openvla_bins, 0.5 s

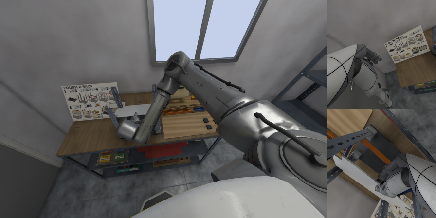R -178 41 709, -19 -63 75, 6 76 65, 0, tips 17 41 134, 24 57 135, 7 57 135, -11 55 132. L -592 -29 252, 0 68 73, 39 67 -63, 104, tips 9 10 133, 25 -112 135, 7 -113 135, -11 -113 131. Base. Head -23 47. Camera 1600, 0 -68 -73

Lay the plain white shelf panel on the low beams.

128 139 138 88 131 124 5 129 110 134 129 136 130 128 133 130 128 130 128 128 128 128 128 128 128 255 128 128 128 128 128 128 128 128 128 128 128 128 128 128 128 128 128
